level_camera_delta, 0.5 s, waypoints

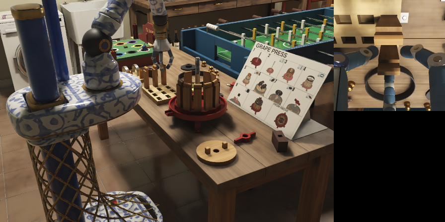R -47 589 1681, 0 100 0, 8 0 100, 40, tips 0 -27 147, 24 14 147, -25 14 147. Base. Camera 707, -2 45 89, 100 4 0

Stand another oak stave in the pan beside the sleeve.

R500500500500500500484t500509500i493495500m506496501 B500500500
